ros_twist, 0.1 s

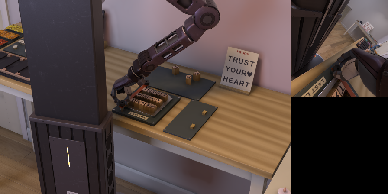R 91 -118 872, 0 0 -100, -7 100 0, 17, tips 11 24 104, 20 53 106, 5 54 105, -8 34 52, -18 33 47. Base. Camera -1359 -616 1858, 81 23 -53, 27 -96 -1

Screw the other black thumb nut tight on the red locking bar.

twist: {linear: {x: 0.000, y: -0.003, z: -0.003}, angular: {x: -0.01, y: 0.00, z: -0.58}}
gripper: {position: 0.002}
thumb: {thumb_x: 0.004, thumb_y: 0.028, thumb_z: -0.019}
index: {index_x: 0.000, index_y: 0.000, index_z: 0.000}
middle: {middle_x: 0.000, middle_y: 0.000, middle_z: 0.000}
ring: {ring_x: 0.000, ring_y: -0.001, ring_z: -0.011}
little: {little_x: 0.002, little_y: 0.000, little_z: -0.011}
cmd_vel: {linear: {x: 0.000, y: 0.000}, angular: {z: 0.00}}
